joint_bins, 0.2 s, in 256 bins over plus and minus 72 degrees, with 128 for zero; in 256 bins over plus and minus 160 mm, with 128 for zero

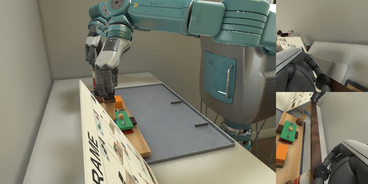R joints 108 27 -84 64 104 -65 -22, 653 -107 191, 0 0 -100, 52 85 0, 14, tips 17 26 107, 17 67 108, 6 43 74. L joints 113 23 -93 71 62 -106 104, 650 234 194, 0 1 -100, -45 -89 -1, 13, tips 18 -27 107, 17 -67 109, 6 -43 74. Torso joints 211. Base. Camera 708 698 384, -26 -89 -37, -96 28 -1

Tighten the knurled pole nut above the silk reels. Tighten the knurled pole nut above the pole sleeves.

137 132 114 145 108 136 181 35 128 126 127 128 128 127 128 128 128 128 141 130 145 126 145 104 30 127 131 127 128 127 127 128 128 128 128 128 128 128
